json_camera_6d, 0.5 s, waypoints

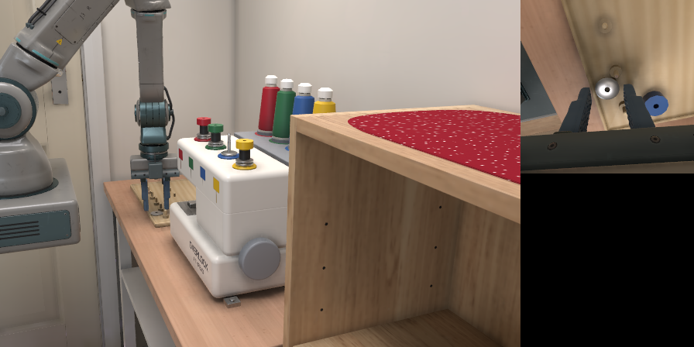R -251 75 1281, -1 96 27, 97 -5 24, 37. Camera 1160, 2 -96 -27
{"arm": {"position": [-0.251, 0.075, 1.281], "rotation": [-0.242, -0.269, 0.932, 0.970, -0.053, 0.237], "gripper": 0.037}}

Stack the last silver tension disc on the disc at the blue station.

{"arm": {"position": [-0.247, 0.086, 1.286], "rotation": [-0.241, -0.269, 0.932, 0.970, -0.054, 0.236], "gripper": 0.037}}
